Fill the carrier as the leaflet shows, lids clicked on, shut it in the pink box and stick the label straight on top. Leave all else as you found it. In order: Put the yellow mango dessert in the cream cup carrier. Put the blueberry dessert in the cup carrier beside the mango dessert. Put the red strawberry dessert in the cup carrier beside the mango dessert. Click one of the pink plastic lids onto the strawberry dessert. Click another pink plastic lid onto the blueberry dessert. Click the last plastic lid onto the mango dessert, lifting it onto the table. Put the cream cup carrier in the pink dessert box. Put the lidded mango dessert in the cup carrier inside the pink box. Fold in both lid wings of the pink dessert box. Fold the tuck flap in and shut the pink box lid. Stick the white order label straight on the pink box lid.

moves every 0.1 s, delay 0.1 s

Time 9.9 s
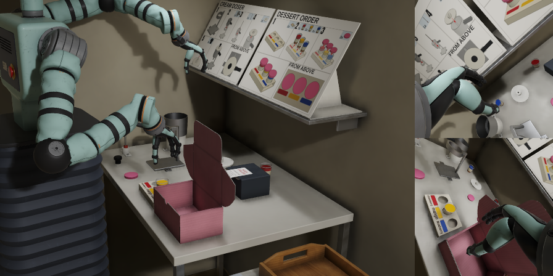C519 R471641615500600500566500575064t512501605i518577605m503577605e407613546 L491597713500600500417500445058t512496604i518425606m503425605e410537741

R506472462500502500500e492472477
R505471462500503500500e491472479
R505474465500503500500
R503483479
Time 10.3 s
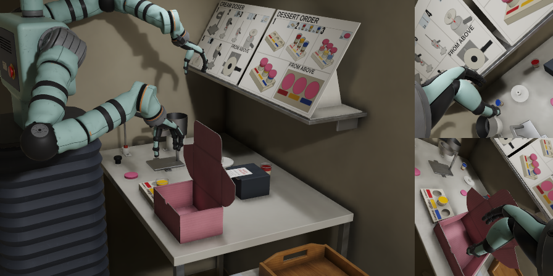C519 R474629599499600501568500573064t512501605i518577605m503577605e403601538 L491597713500600500417500445060t512497605i518425606m503424605e410537741

hold
R499498499
hold
hold
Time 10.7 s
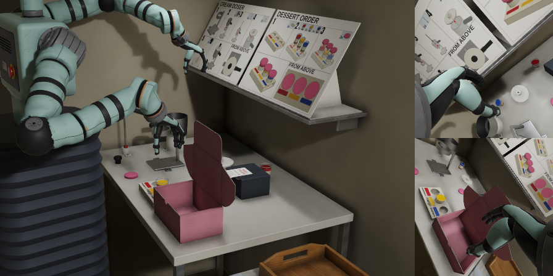C519 R474628597499600500568500573064t512501605i518577605m503577605e403599537 L491597713500600500417500445060t512497605i518425606m503424605e410537741

hold
L498498500
L497497500
hold
hold
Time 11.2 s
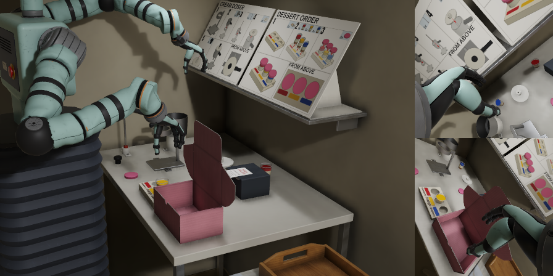C519 R474628597499600500569500573064t512501605i518577605m503577605e403599537 L491597713500600500417500445060t512497605i518425606m503424605e409537741

hold
B500497499
B500489496
R500499499 B499476492
B498464488
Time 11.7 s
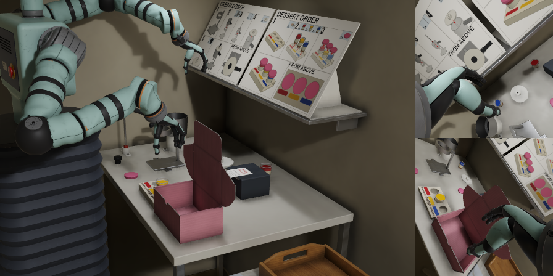C519 R475628595500600500569500572064t512501605i518577605m503577605e404599532 L492597711500600499416500446060t512497605i518425606m503424605e414537736

R503502492 B498454484
B497447482
B497445481
B497446481
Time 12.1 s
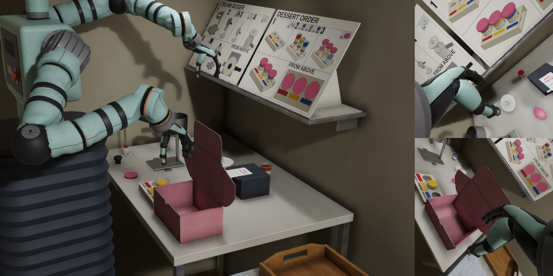C519 R484628569499600501573500569064t512501605i518577605m503577605e409599511 L507597684500600500413500450060t512497605i518425606m503424605e429537714

R497497504499500499500 B498450482
R496496505 B498458485
B498468489
B499480494
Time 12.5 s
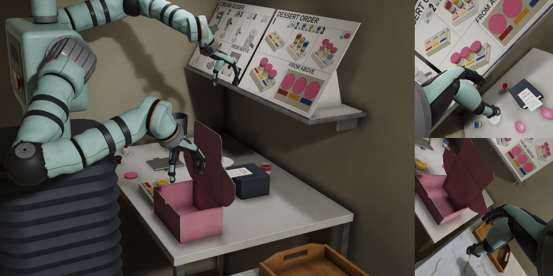C519 R490628546500600500576500565064t512501605i518577605m503577605e412599493 L519597659500600500411500454060t512497605i518425606m503424605e441537696

hold
hold
hold
hold
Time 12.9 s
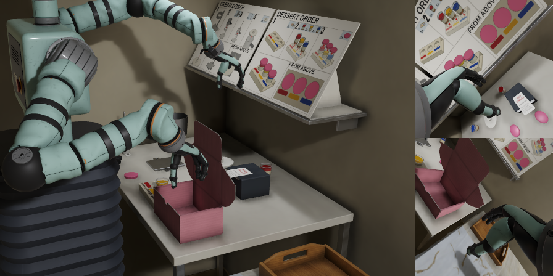C519 R490628543500600500577500564064t512501605i518577605m503577605e412599491 L520597657500600500411500455060t512497605i518425606m503424605e442537694

hold
hold
hold
hold
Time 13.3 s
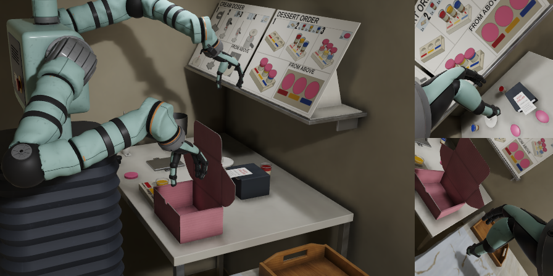C519 R491628542500600500577500564064t512501605i518577605m503577605e412599491 L520597656500600500411500455060t512497605i518425606m503424605e443537693

hold
hold
R498499501
R499503500e501493494 L499503500e501507500
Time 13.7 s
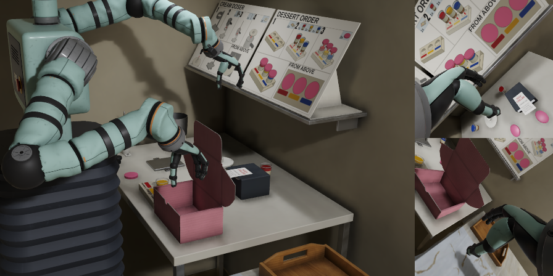C519 R490628543500600500577500564064t512501605i518577605m503577605e412599491 L520597657500600500411500455060t512497605i518425606m503424605e442537693

R499509499e503489489 L499509499e502516501
R499515499e503494489 L499515499e502523503
R499519500e503500491 L499520500e502527503
R499523502e503504493 L499524501e503529503
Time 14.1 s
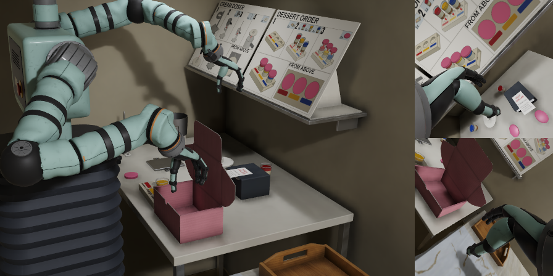C519 R490634542500600500577500564064t512501605i518577605m503577605e413597487 L520603656500600500411500455060t512497605i518425606m503424605e443546695

R499525502500500500500e503507495 L499526502e503530503
R499523501e502509497 L499523502e503528503
R498518500e501509498 L498519501e503523503
R498518500e501510498 L498519500e503523503
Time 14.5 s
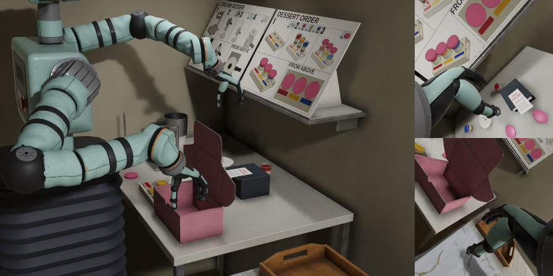C519 R491646543500600500577500564064t512501605i518577605m503577605e414600485 L520614656500600500411500455060t512497605i518425606m503424605e444558696

R499519500e502511499 L498520500e504524503
R499519500e502510499 L499518501e504523503
R499520501e502511500 L499519501e504523503
R498518501e501511500 L498518500e504521503
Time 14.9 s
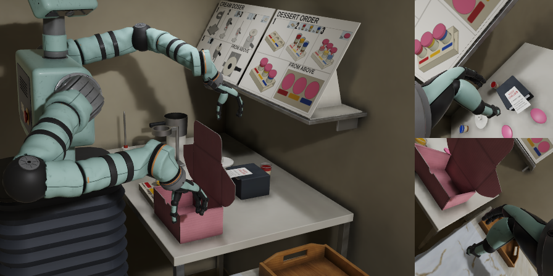C519 R491655543500600500576500564064t512501605i518577605m503577605e415605485 L520624656500600500411500455060t512497605i518425606m503424605e446569698

R498518501e501510500 L498518500e504521503
R499518500e502510500 L498518501e505522503
R499519500e502510501 L499519501e505523504
R498518501e502508501 L499518500e505522504
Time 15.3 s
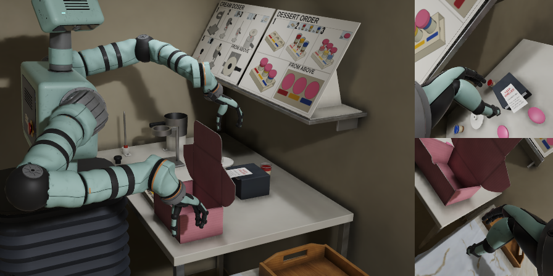C519 R491664543500600500577500564064t512501605i518577605m503577605e415610485 L520633656500600500411500455060t512497605i518425606m503424605e448579700

R498513501e501505501 L498512500e505519504
R499508500e501501501 L498506500e503514503
R499502500e501497499 L498501500
Re502496499
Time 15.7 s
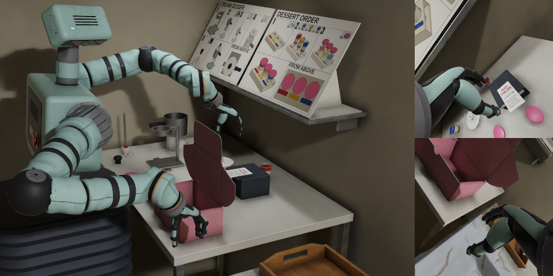C519 R491670543500600500577500564064t512501605i518577605m503577605e415610485 L520638656500600500411500455060t512497605i518425606m503424605e449584702

hold
hold
L499500501
L499501505
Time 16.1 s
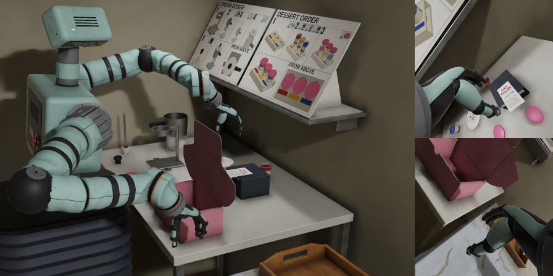C519 R490670543500600500577500564064t512501605i518577605m503577605e416610485 L520638656500600500411500455060t512497605i518425606m503424605e449584702

L495504522500497500500
L491508540500494500500
L490511549500493500500
L490511550500493500500
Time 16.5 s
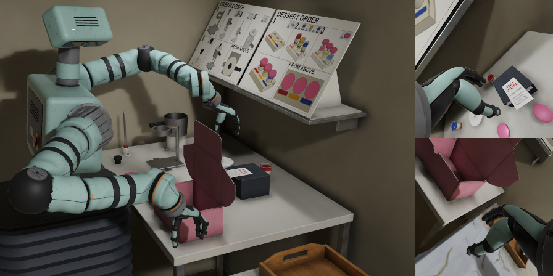C519 R491670543500600500577500564064t512501605i518577605m503577605e416610485 L518641668500600500414500450060t512497605i518425606m503424605e444586711

L490511549500492500500
L490511548500492500500
L491511548500493500500
L490511548500493500500
